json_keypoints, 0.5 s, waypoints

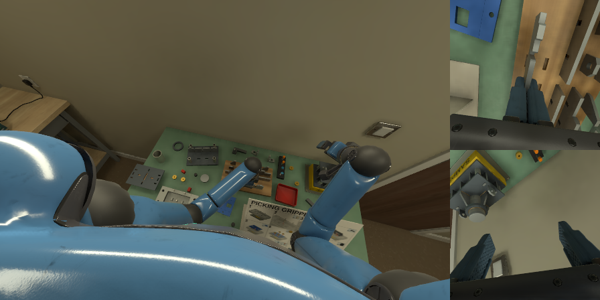R 501 -290 384, 61 -10 -79, 38 91 18, 94. L 418 -13 76, 0 0 -100, 100 6 0, 6. Base. Camera 98 18 902, 51 14 -85, 27 -96 0
{"right": {"points": [428.4, -277.3, 478.6, 479.2, -341.5, 373.9, 523.0, -238.2, 394.0]}, "left": {"points": [417.3, -13.4, 195.6, 430.6, -12.4, 75.7, 404.7, -13.9, 75.6]}, "base": [0.0, 0.0, 0.000]}

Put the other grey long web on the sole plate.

{"right": {"points": [428.0, -277.2, 479.0, 478.9, -341.4, 374.4, 522.7, -238.1, 394.5]}, "left": {"points": [426.2, 14.9, 241.1, 436.7, 15.7, 121.1, 416.8, 14.5, 121.1]}, "base": [0.2, -0.1, 0.000]}
